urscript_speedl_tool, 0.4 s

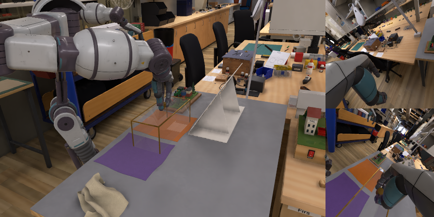R -14 416 901, 0 100 -1, 30 1 96, 15, tips 22 38 153, 33 74 155, 8 74 154. L -207 379 1847, 0 100 0, -90 0 -44, 35, tips 21 -20 153, 21 -96 155, 9 -54 93. Base. Camera 1506, -1 44 90, 100 3 0

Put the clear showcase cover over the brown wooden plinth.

speedl(in_tool([0.035, 0.119, -0.034, 0.00, 0.00, 0.00]), a=5) # right
rq_move(254) # right
set_thumb([0.000, 0.000, 0.000]) # right
set_index([0.000, 0.000, 0.000]) # right
set_middle([0.000, 0.000, 0.000]) # right
speedl(in_tool([0.000, 0.000, 0.000, 0.00, 0.00, 0.00]), a=5) # left
rq_move(180) # left
set_thumb([0.000, 0.000, 0.000]) # left
set_index([0.000, 0.000, 0.000]) # left
set_middle([0.000, 0.000, 0.000]) # left
set_base([0.000, 0.000, 0.000])
